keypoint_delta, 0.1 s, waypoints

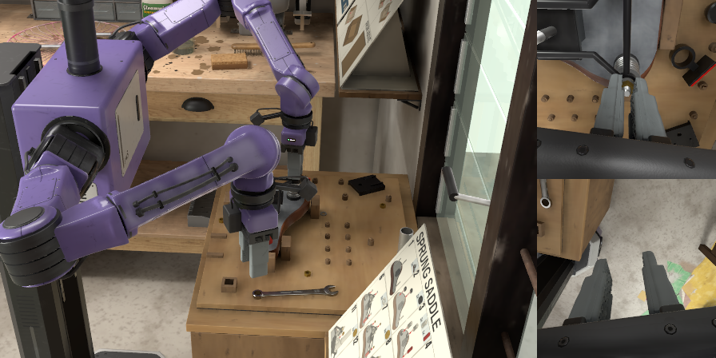R -19 756 954, 0 100 0, 36 0 -93, 34. L 66 869 1425, 0 100 0, 23 0 97, 12. Base. Camera 1793, 0 53 85, 100 -1 0

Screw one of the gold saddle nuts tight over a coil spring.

R500499500 L499500500502499511497499491 B500500500
